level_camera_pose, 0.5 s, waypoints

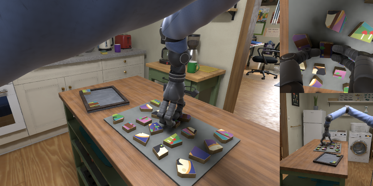R 134 378 593, -2 100 -1, -62 -2 -79, 31, tips 0 -28 159, 15 25 160, -15 25 160. Base. Camera 403, 0 39 92, 100 0 0
R534595398498600499438498421031t500500500i500500500m500500500 B500500500

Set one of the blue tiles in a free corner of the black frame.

R534593398498600499438498421016t500506498i500497498m500495498
